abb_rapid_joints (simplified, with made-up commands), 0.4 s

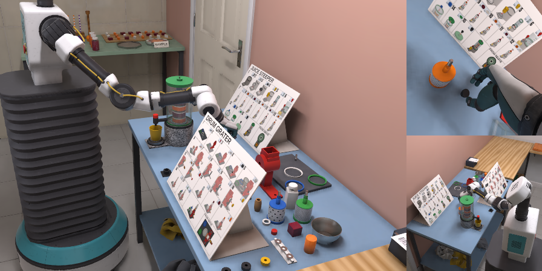R joints 38 37 57 48 -65 -32, 569 -521 62, 0 0 -100, 98 17 0, 36, tips 15 21 124, 24 72 125, 6 73 125, -10 40 66, -22 39 60. Torso joints 331. Base. Camera -179 -1769 822, 41 79 -45, 89 -45 4
MoveAbsJ [38.5,36.9,57.0,48.4,-65.5,-32.2], v10, fine, tool0;
g_MoveTo 36.0;
Set_thumb [14.9,21.5,124.3];
Set_index [24.0,72.1,125.1];
Set_middle [6.0,72.8,125.4];
Set_ring [-9.7,40.3,66.0];
Set_little [-21.6,39.5,59.5];
Set_torso [330.7];
Set_base [0.0,0.0,0.0];

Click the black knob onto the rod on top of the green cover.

MoveAbsJ [38.6,36.2,54.1,48.6,-63.3,-34.2], v40, fine, tool0;
Set_thumb [14.5,21.2,124.0];
Set_index [24.1,72.3,125.1];
Set_middle [6.8,72.3,124.7];
Set_ring [-9.7,40.4,65.4];
Set_little [-21.5,39.5,59.6];
Set_base [0.0,0.1,0.0];
